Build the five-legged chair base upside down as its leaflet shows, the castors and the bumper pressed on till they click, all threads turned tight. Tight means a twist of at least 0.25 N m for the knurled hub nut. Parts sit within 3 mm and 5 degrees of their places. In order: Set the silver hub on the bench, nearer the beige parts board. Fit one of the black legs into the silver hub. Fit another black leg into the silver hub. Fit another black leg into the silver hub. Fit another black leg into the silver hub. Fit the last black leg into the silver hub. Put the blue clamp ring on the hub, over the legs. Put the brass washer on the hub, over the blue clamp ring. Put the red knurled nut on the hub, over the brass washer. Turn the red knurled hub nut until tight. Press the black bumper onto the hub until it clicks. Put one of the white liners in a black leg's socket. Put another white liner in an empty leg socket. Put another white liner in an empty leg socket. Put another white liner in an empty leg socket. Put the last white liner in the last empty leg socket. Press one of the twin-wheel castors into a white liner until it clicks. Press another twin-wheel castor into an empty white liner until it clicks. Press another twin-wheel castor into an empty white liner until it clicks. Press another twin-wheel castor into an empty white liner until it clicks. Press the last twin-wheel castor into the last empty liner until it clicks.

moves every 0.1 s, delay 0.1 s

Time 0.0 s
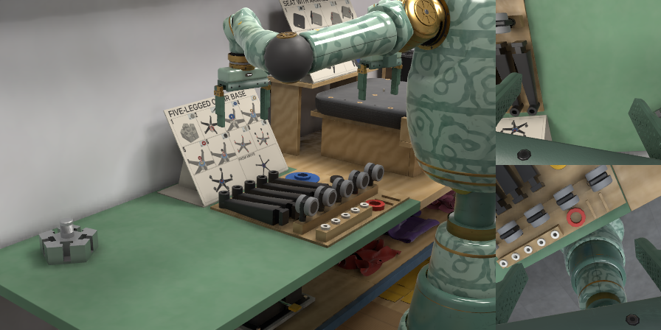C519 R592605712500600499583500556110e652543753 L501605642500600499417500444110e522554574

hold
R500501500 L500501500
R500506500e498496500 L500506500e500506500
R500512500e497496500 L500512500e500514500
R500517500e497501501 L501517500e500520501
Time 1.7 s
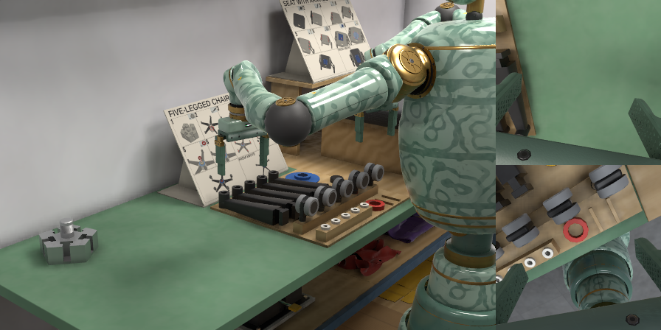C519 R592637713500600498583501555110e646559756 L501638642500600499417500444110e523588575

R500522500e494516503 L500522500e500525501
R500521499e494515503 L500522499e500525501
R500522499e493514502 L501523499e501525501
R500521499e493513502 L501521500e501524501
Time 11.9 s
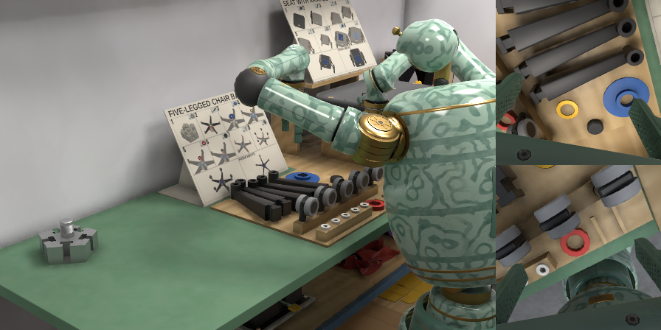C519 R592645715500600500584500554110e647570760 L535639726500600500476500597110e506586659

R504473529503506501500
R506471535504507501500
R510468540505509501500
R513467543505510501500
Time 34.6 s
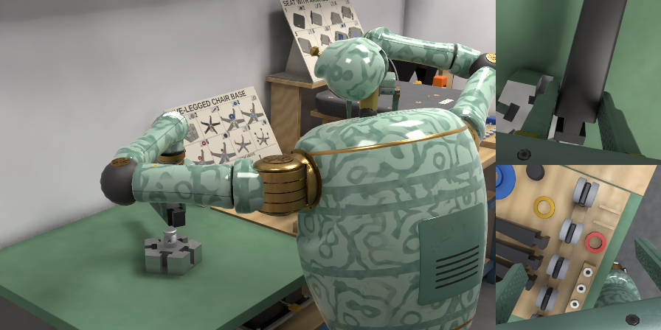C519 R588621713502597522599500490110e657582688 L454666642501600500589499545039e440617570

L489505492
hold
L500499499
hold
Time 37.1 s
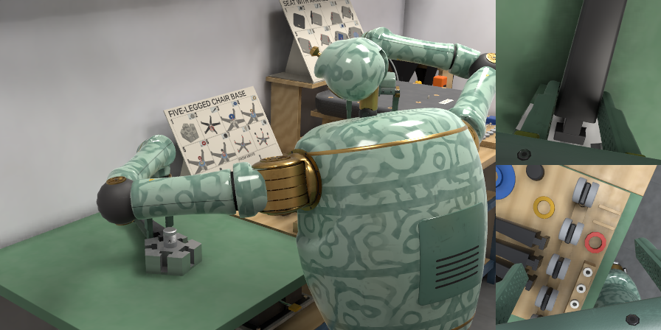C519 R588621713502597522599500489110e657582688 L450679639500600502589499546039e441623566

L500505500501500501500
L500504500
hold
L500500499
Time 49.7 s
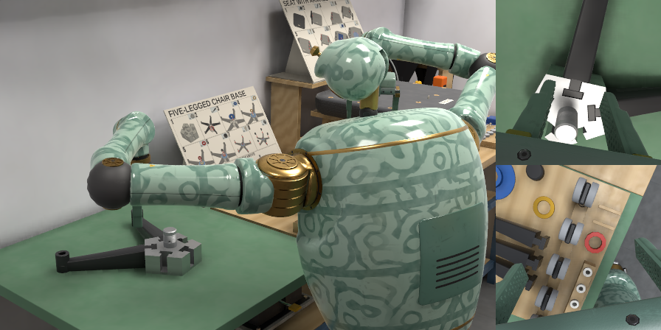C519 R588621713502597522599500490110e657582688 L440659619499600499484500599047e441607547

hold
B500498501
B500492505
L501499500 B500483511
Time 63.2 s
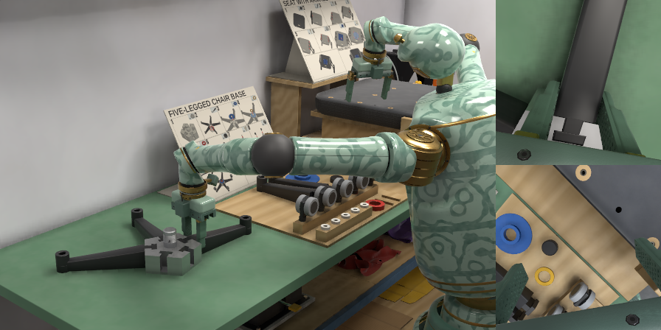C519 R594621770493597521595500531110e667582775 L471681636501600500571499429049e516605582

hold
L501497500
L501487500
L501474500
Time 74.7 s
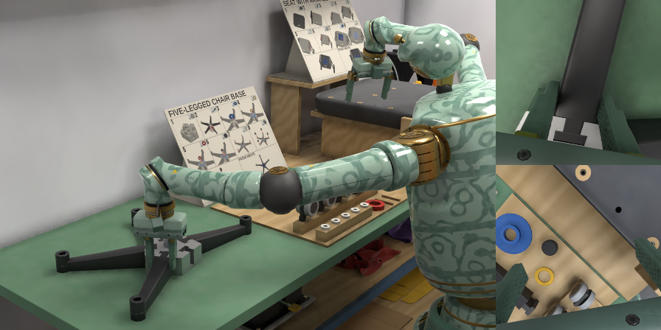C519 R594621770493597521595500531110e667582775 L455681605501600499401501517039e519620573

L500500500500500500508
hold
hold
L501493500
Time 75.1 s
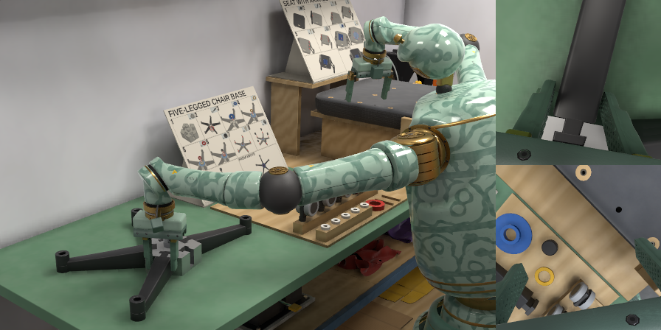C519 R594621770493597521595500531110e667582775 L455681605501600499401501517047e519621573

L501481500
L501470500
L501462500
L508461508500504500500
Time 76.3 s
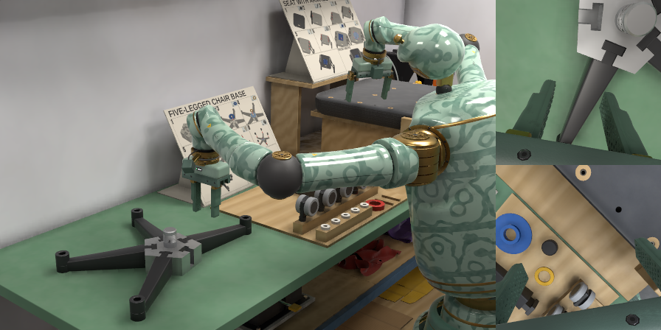C519 R594620770493597521595500531110e667582775 L483659637499600499427500568047e518612574

L542501547500524499500
L542500547500524499500
L542500548501524499500
L542500547501524499500
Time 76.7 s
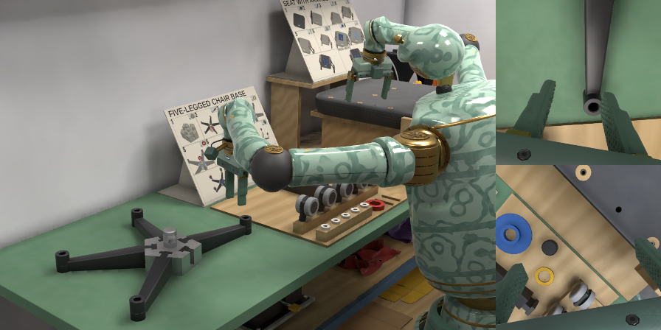C519 R594621770493597521595500531110e667582775 L501659657499600499454501589047e515613587

L542500547500525499500
L541500546500524500500
L541500547501524500500
L542500547501524499500
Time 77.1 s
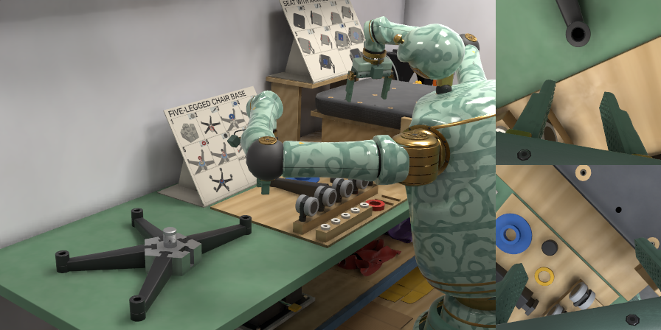C519 R594621770493597521595500531110e667582775 L518659677499600499489501599047e514613606

L541500546500523499500
L541500546500524500500
L541500546501524500500
L542500546501524500500
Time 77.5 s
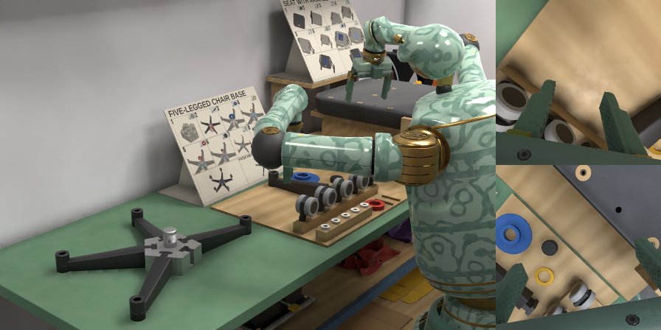C519 R594621770493597521595500531110e667582775 L536659697500600499525501597047e518614628

L541500545501523500500
L539500544501522500500
L536500541501521500500
L528503533500517500500
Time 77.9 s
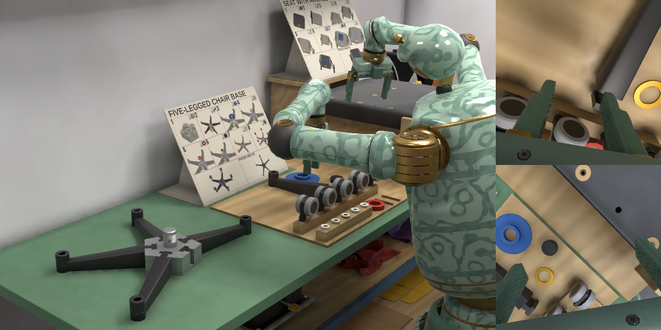C519 R594621770493597521595500531110e667582775 L553659716500600499555501583047e529615648

L519507521500511500500
L510507511501506500500
L503504504
hold
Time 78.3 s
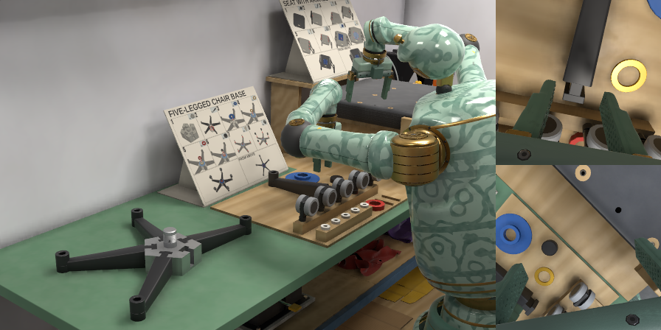C519 R594621770493597521595500531110e667582775 L558662722500600499565501576047e535618655

hold
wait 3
L499499499
hold
hold
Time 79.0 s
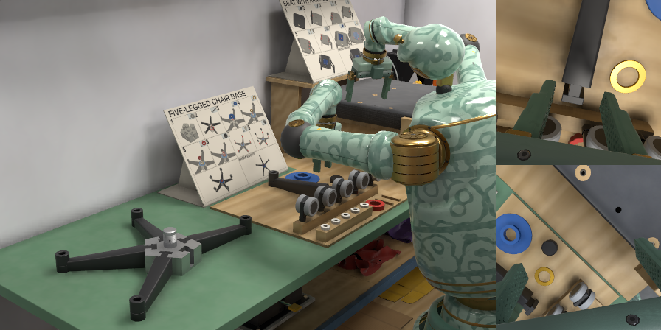C519 R594621770493597521595500531110e667582775 L558662722500600500564500577047e534618654

hold
L501506500
L501513501501499499500
L500517500
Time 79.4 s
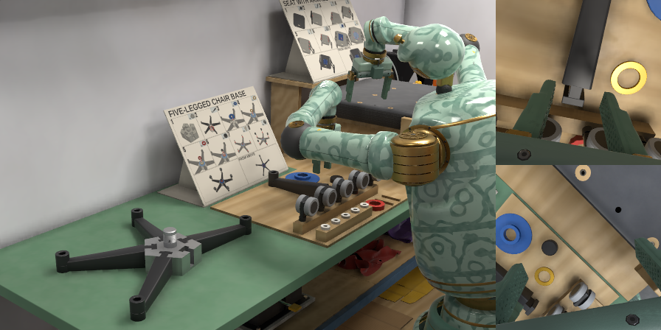C519 R594621770493597521595500531110e667582775 L558665722500600500564500577047e535620654

L500517500500500500500
L500518499
L500519499
L500519499
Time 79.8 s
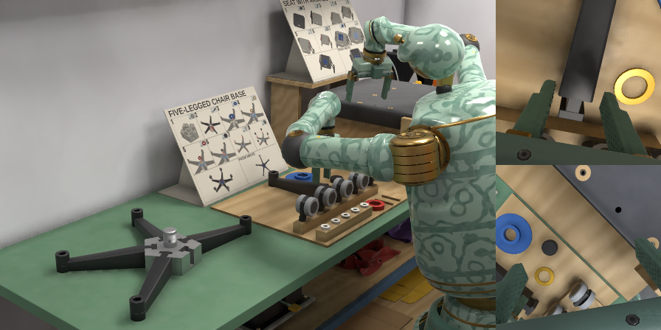C519 R594621770493597521595500531110e667582775 L558672722500600500564500577047e535626653

L500518500e504517499
L500513500
L501509500
hold
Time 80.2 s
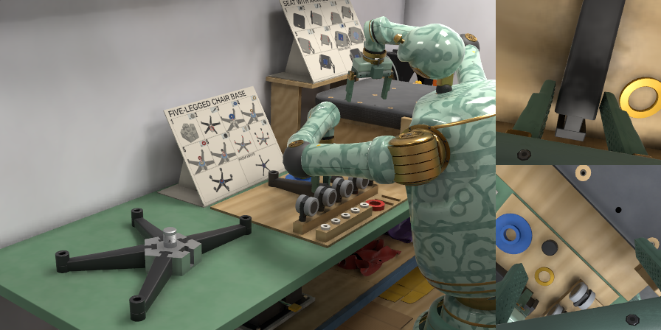C519 R594621770493597521595500531110e667582775 L558679722501600500564500577047e536631653

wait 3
L500499499500500500460
L500500499500500500460
L500500500500500500460
hold
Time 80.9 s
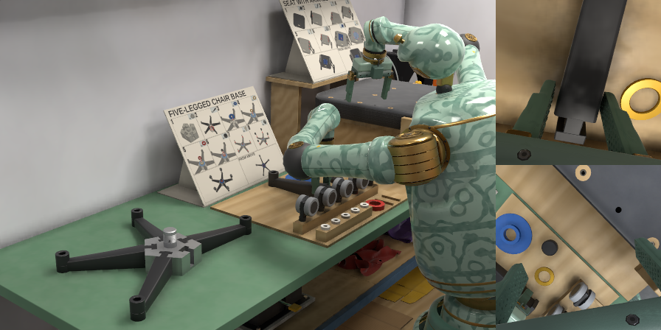C519 R594621770493597521595500531110e667582775 L558679722501600500564500577045e536631653

L501499500500500500460
L501499499500500500490
L501497499500500500490
L500487499500500500490
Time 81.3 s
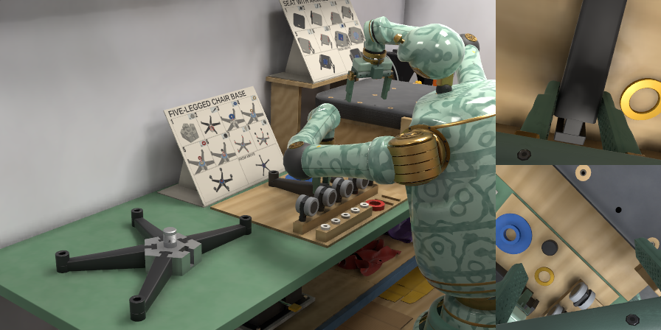C519 R594621770493597521595500531110e667582775 L558679722501600500564500577039e536631653

L498475497500497500500
L489468485501487500500
L479468472501475501500
L470477461500466500500
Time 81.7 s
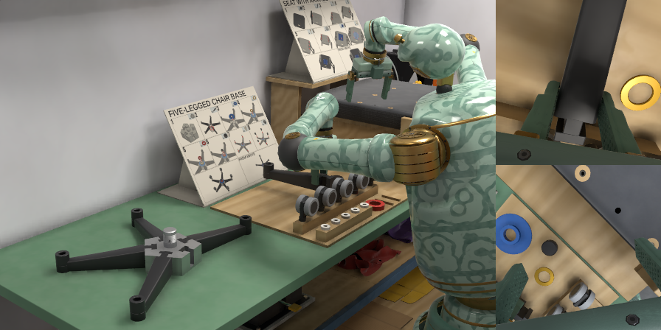C519 R594621770493597521595500531110e667582775 L553667716500600501548499588039e530622648

L466488455500461499500
L465496453500459500500
L464498452499458500500
L464499452499458500500
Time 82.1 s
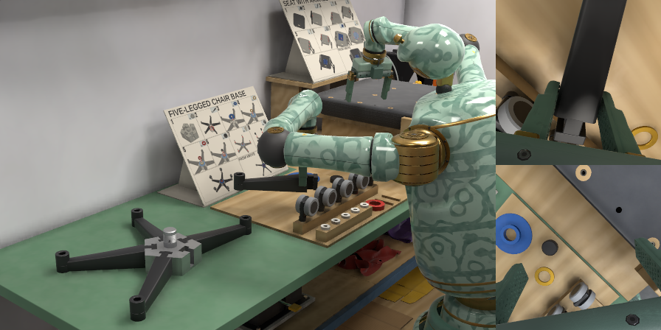C519 R594621770493597521595500531110e667582775 L539665697500600501490499600039e518615627

L464499451500458500500
L464499451500458500500
L463499451499458500500e495494448
L463499452499458500500
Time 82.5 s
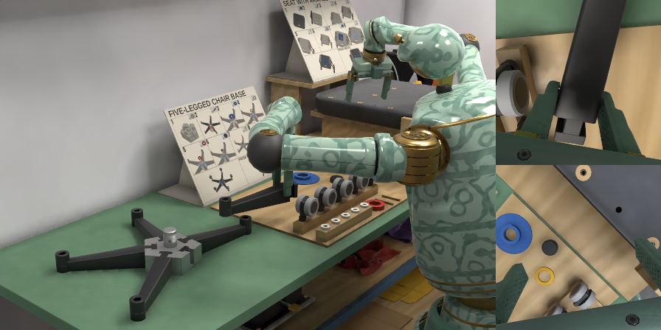C519 R594621770493597521595500531110e667582775 L523665677500600501434499575039e514611604

L463499452499458500500
L464499452500458500500
L464499451500458500500
L464499452499458500500
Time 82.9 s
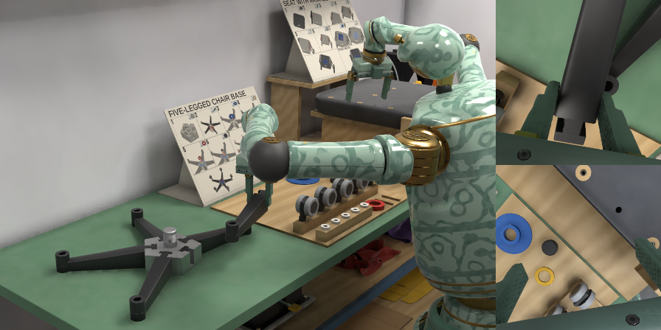C519 R594621770493597521595500531110e667582775 L507665656500600501403500522039e516609583

L464499453499458500500
L464499452499458500500
L465500452500459500500
L464499452500459500500
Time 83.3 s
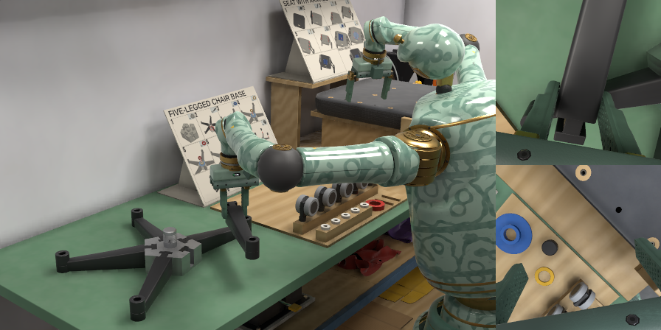C519 R594621770493597521595500531110e667582775 L492665636500600501408500461039e521608569

L465499453499459500500
L468500457499462500500
L473502462499468500500
L480504473499477500500
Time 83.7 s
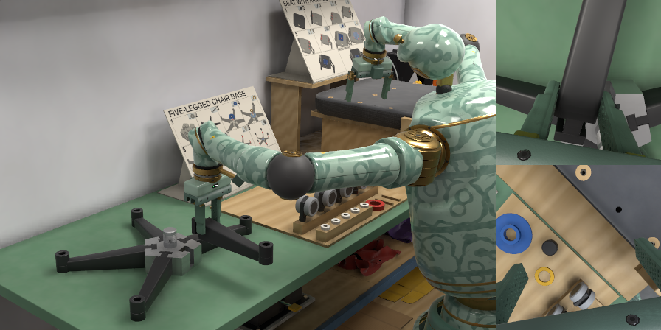C519 R594621770493597521595500531110e667582775 L478665618500600501443500418039e525609562

L488506484500486500500
L495504493500494500500
hold
hold
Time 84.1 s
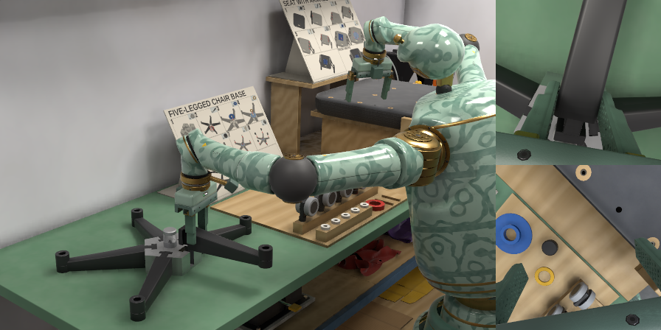C519 R594621770493597521595500531110e667582775 L474667614500600501454500411039e525610561

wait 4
L501498501
hold
L501499500
hold
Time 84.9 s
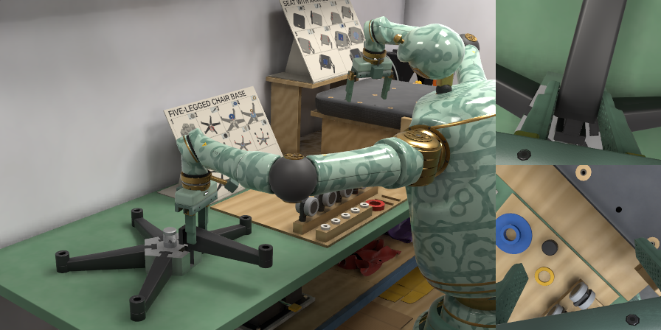C519 R594621770493597521595500531110e667582775 L475667614500600501454500411039e525609561

hold
L501501499499499499500
L502503499
L501504500
L501504500499500500500
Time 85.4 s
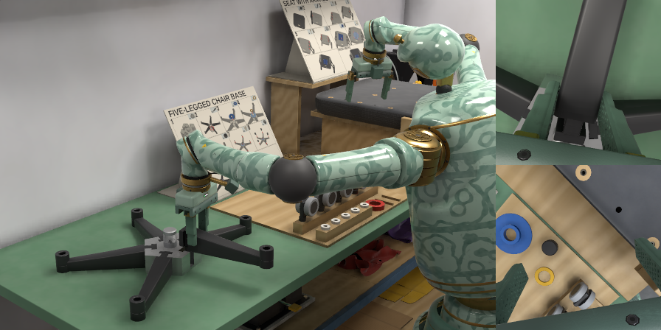C519 R594621770493597521595500531110e667582775 L475669614500600500454500411039e525610561

L500503500
L500503500
L499503500
L499503500
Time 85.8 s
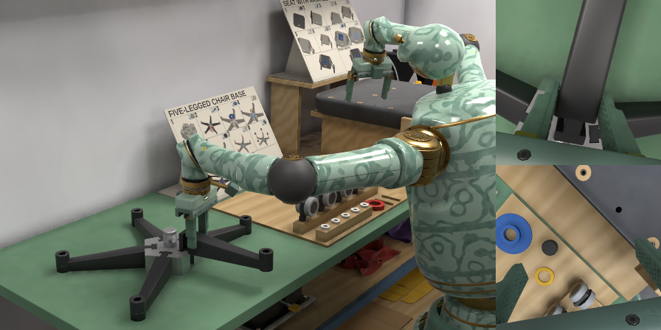C519 R594621770493597521595500531110e667582775 L475671614500600499454499411039e524610562

L500503500
L501504500
hold
hold
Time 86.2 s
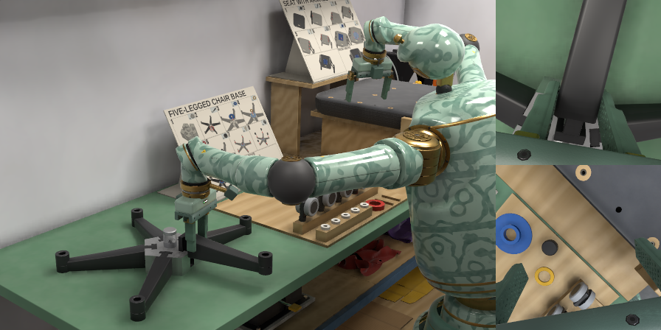C519 R594621770493597521595500531110e667582775 L474673614500600499454499411039e524611562

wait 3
L501498499
hold
hold
L501505499
L501510499
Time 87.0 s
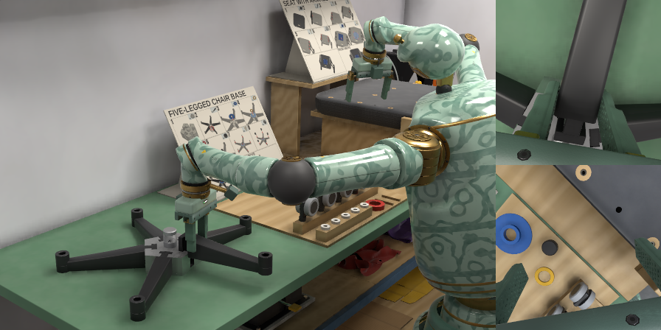C519 R594621770493597521595500531110e667582775 L474673614500600499454499411039e524611562

L500514499
L500514499
L500512499
L501510499
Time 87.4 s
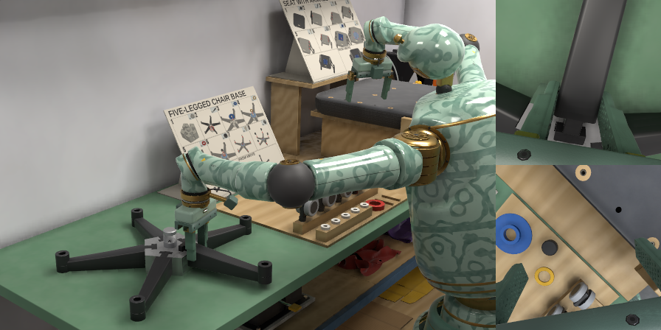C519 R594621770493597521595500531110e667582775 L474679614500600499454500411039e524613562

L501506499
L501503499
L500501499
hold
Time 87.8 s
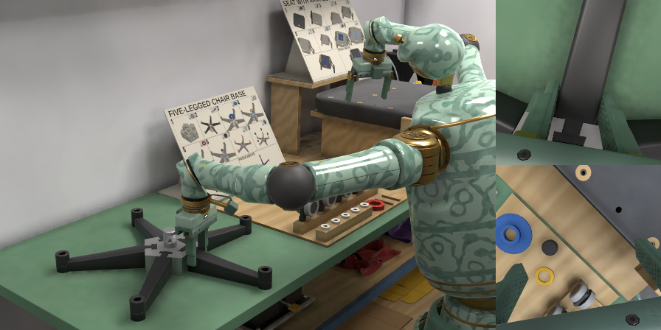C519 R594621770493597521595500531110e667582775 L474681614500600499454500411039e524614562

hold
L500500499500500500527
hold
hold
hold
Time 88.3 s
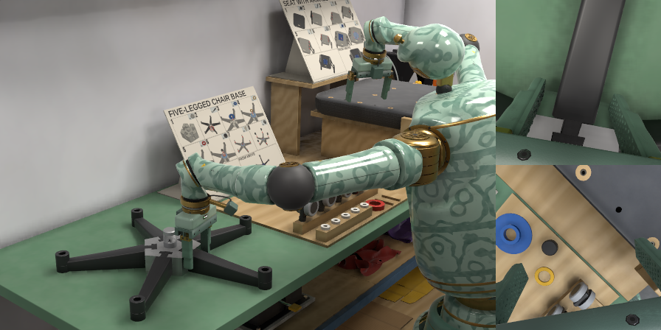C519 R594621770493597521595500531110e667582775 L474682614500600499454500411066e524614562

L501492500
L501478500
L501468500e501487498
L501466500e501486499
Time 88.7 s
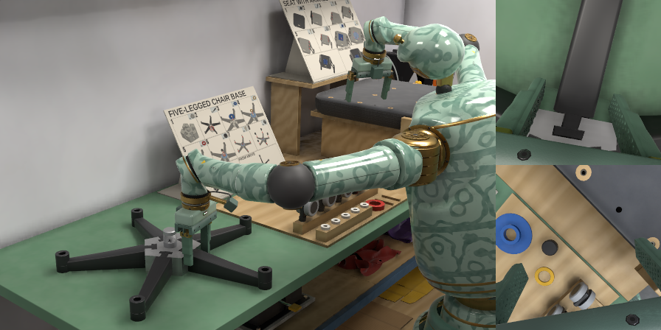C519 R594621770493597521595500531110e667582775 L474676614500600499454500411066e524611562

L501475500
L500489500
L500498500
hold
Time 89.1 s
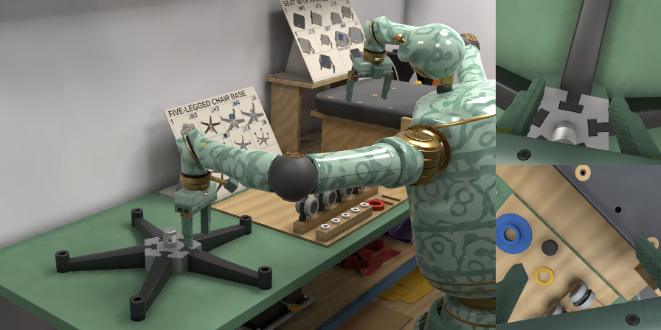C519 R594621770493597521595500531110e667582775 L474667614500600499454499411066e525609562

hold
B500497495
B500488481
B499477463
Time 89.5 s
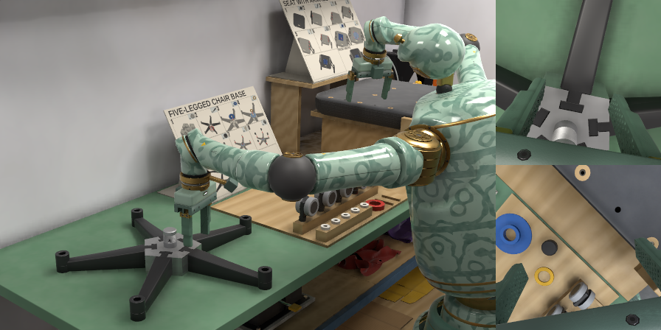C519 R598620772494597522596500528110e671582776 L475668619501600500452500412066e524609567

B498469450
B498466445
B498469449
B498477461
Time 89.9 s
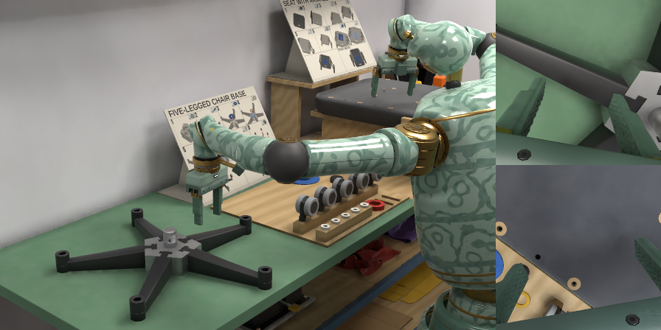C519 R624621788496597522599500515110e700582782 L482667653500600499441499420066e523609597

B499488480
hold
hold
hold
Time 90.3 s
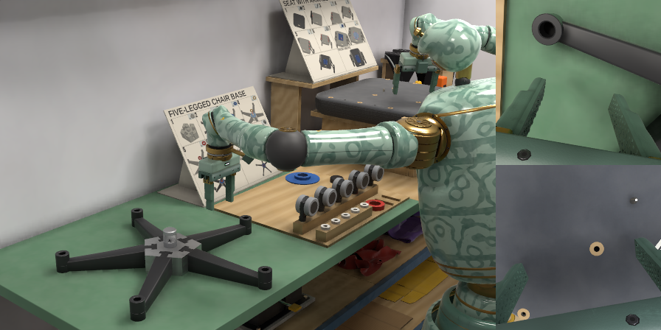C519 R635620792497597522599500510110e707582782 L485668665500600499437499423066e524609604

hold
hold
hold
hold
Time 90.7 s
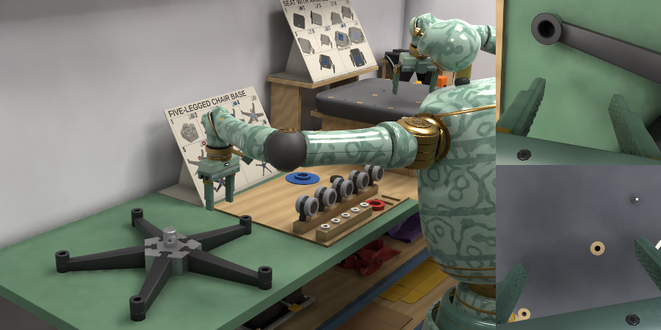C519 R635621793498597522599500510110e707582782 L485667665500600499437499423066e524609604

hold
L508499511500502500500
L516499524500504500500
L525499538500506500500
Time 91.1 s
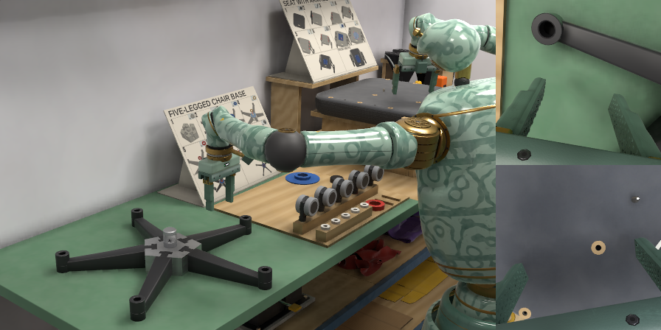C519 R635620792498597522599500510110e707582782 L488667669500600499435500424066e523609606

L531499547500507500500
L534499552500508500500
L534499552500508500500
L534499553501508500500
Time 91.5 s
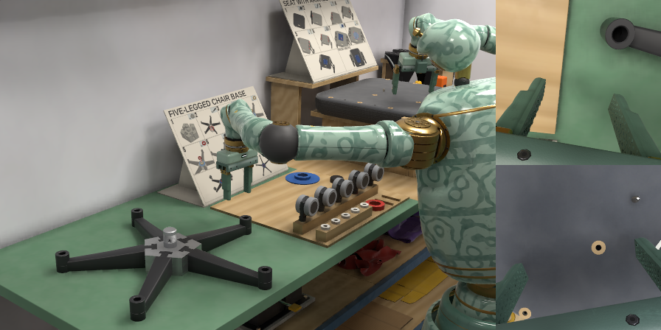C519 R635621793498597522599500510110e707582782 L501667689500600499427499431066e520608621

L534499552501508500500
L534499552500508500500
L535499553500508500500e506496550
L535499554501508500500e510496551
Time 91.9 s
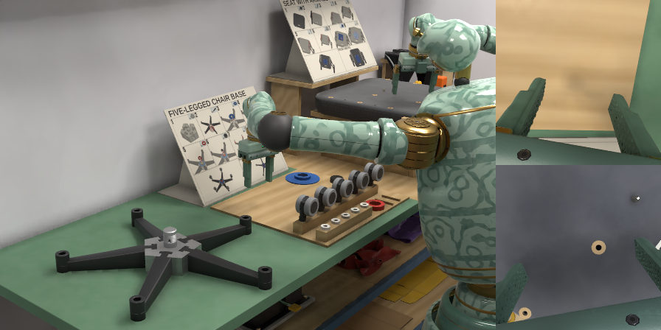C519 R635620793498597523599500510110e707582782 L515667711500600499420499440066e521606642

L534499552501509500500
L535499552501509500500
L534499552501508500500
L533500553501508500500
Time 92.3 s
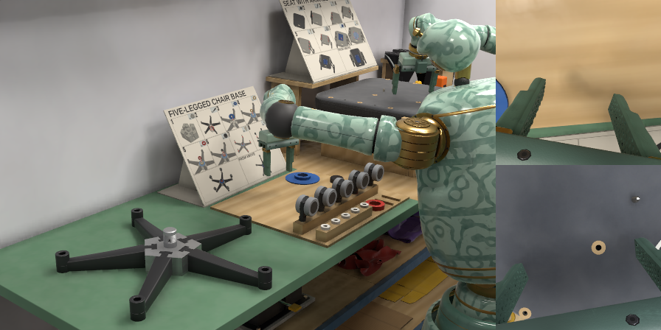C519 R635621793498597523599500510110e707582782 L530667734500600499413500451066e529606665

L534500553501508500500
L531501548501507501500
L527501541501507501500
L520504530501505500500
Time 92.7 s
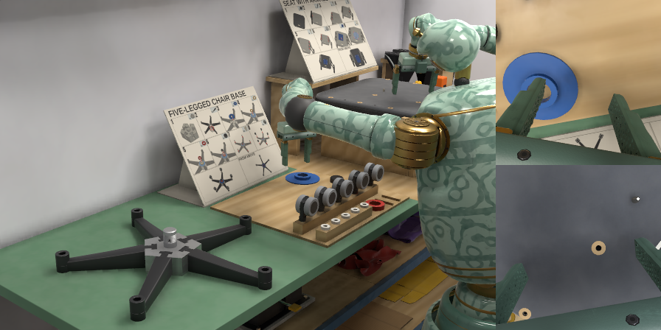C519 R635621793498597522599500510110e707582782 L544668755500600499408500461066e544609685

L512506519501503500500
L504504508
L500501502
hold
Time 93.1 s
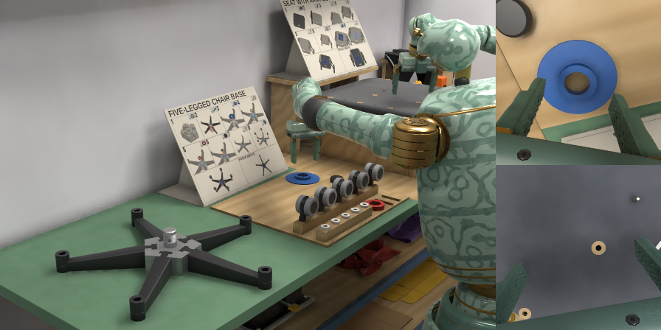C519 R635621793498597522599500510110e707582782 L549670762500600499406500465066e550611690

hold
L498508504501500500500
L497516508
L497520506501500501500
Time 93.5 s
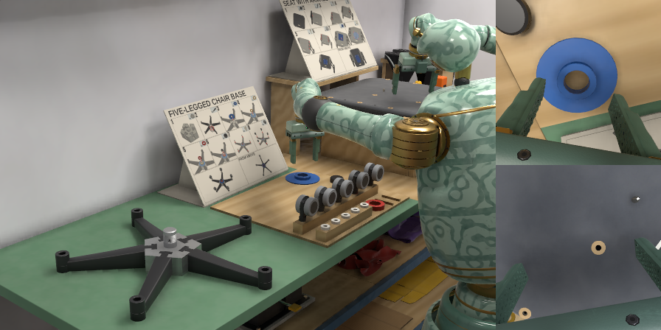C519 R635620793498597522599500510110e707582782 L548672764501600500406501465066e552613692

L499520502
L499519500
L500518500
L500513500
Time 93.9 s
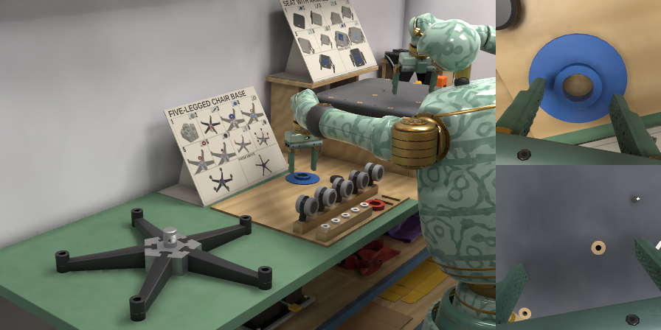C519 R635620793498597522599500510110e707582782 L548681765500600501406500465066e553618692

L500507500
L500502499
L501500499
hold
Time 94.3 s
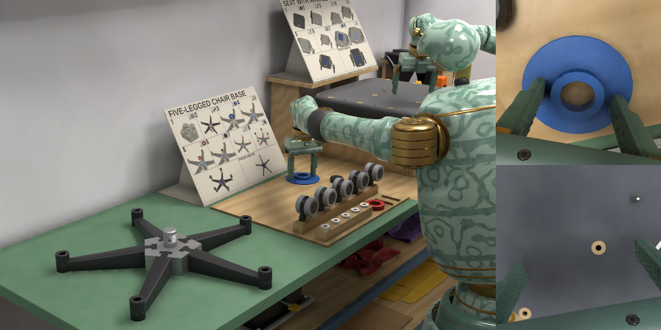C519 R635621793498597522599500510110e707582782 L548684765500600501406500465066e553619692

hold
L500499500500500500460
L500499500500500500460
L500499500500500500460
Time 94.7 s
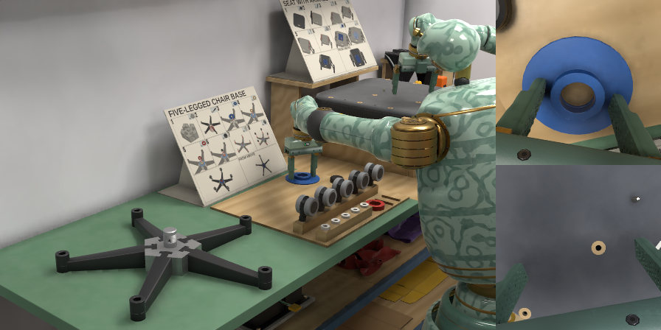C519 R635621793498597522599500510110e707582782 L548684765500600501406500465051e554619693

L501499500500500500490
L501497499500500500490
L500486499500500500490
L499471497
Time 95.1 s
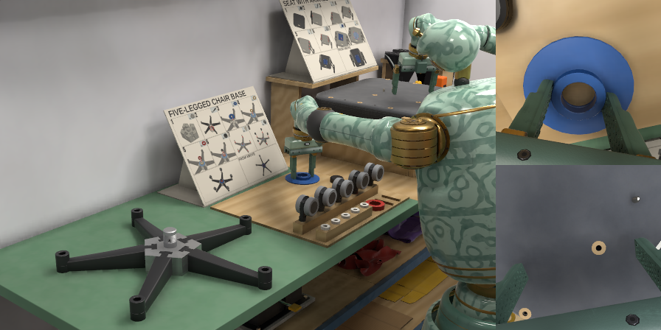C519 R635621793498597522599500510110e707582782 L548682765500600501406500465051e553619692

L493457488e482472487
L487450477
L478456464500499499500
L472468454
